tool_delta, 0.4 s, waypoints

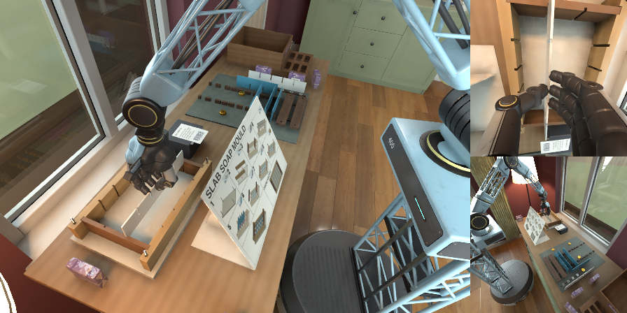R -190 594 461, -10 99 4, -92 -11 37, 0, tips 0 -12 175, 30 9 177, 0 9 178, -30 9 177. Base. Camera 726, 4 72 70, 100 -6 0

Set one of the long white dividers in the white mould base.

R501499510t500525486i500488494m500485494r500486494 B500500500
